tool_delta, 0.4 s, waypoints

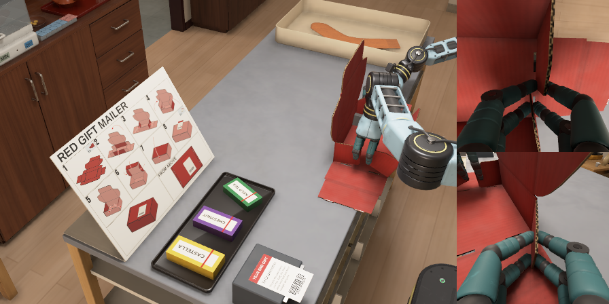R 437 893 1289, -72 48 -50, -60 -7 80, 0, tips 19 -3 128, 19 8 130, -19 5 130, -19 -7 130. L 364 880 1026, -6 99 -8, -44 -10 -89, 0, tips 18 13 128, 19 -1 126, -19 -7 129, -19 6 130. Base. Camera 1764, -1 64 77, 100 1 0

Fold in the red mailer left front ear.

R488498508502496501501t499525483i500459464m500460463r500541464 L495486534487504500500t500492497i500510494m500519490r500478488 B500500500
